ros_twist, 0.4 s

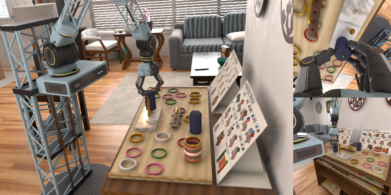R 448 212 153, 0 0 -100, -83 -56 0, 52, tips 0 -36 175, 30 24 176, 0 40 178, -30 28 177. Base. Camera 1045 -1046 723, -41 82 -40, 91 41 -7

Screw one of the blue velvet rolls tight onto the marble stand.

twist: {linear: {x: -0.001, y: 0.003, z: -0.023}, angular: {x: 0.00, y: 0.00, z: 0.00}}
gripper: {position: 0.037}
thumb: {thumb_x: 0.000, thumb_y: 0.000, thumb_z: 0.004}
index: {index_x: 0.000, index_y: 0.000, index_z: 0.000}
middle: {middle_x: 0.000, middle_y: -0.003, middle_z: 0.001}
ring: {ring_x: 0.000, ring_y: -0.002, ring_z: 0.001}
cmd_vel: {linear: {x: 0.000, y: 0.000}, angular: {z: 0.000}}
